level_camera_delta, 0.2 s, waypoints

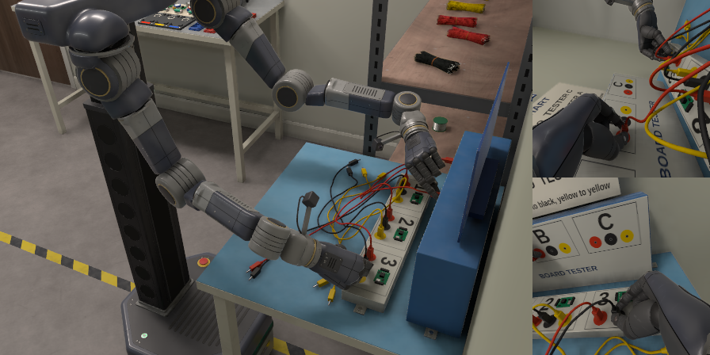R 165 846 828, 50 66 56, 75 0 -67, 0, tips 16 38 124, 16 58 126, 7 45 63, -10 43 56, -22 41 51. L 342 763 959, 46 62 -63, 48 42 77, 0, tips 15 -45 121, 16 -64 127, 7 -45 63, -10 -43 56, -22 -41 51. Base. Camera 896, -3 59 81, 100 5 0

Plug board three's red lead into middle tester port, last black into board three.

R501502498500500502500t501499499i501503500m500500500r500500500l500500500 L503502500500498500500t501501500i500497500m500500500r500500500l500499500 B500500500
